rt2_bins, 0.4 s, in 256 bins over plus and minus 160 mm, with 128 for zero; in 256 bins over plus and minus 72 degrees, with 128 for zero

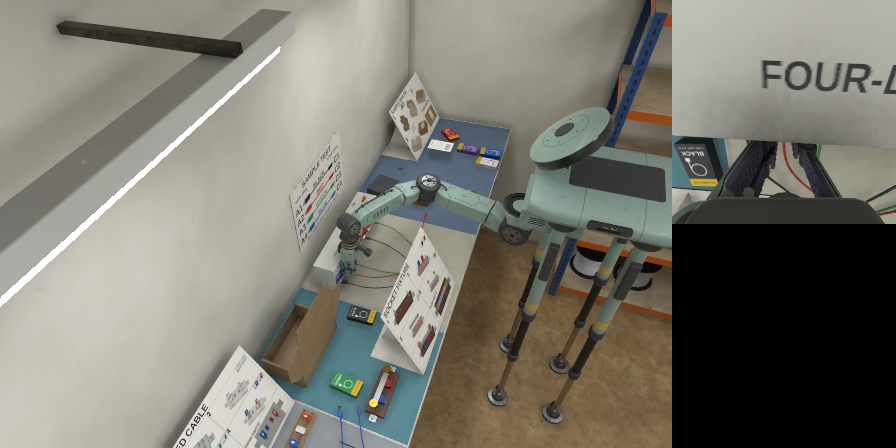R 778 290 55, -2 5 -100, 3 -100 -5, 15. Base. Camera 233 1380 1517, 34 -63 -70, -91 -41 -8

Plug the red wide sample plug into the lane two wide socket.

0 121 128 128 128 129 128 178 128 128 128
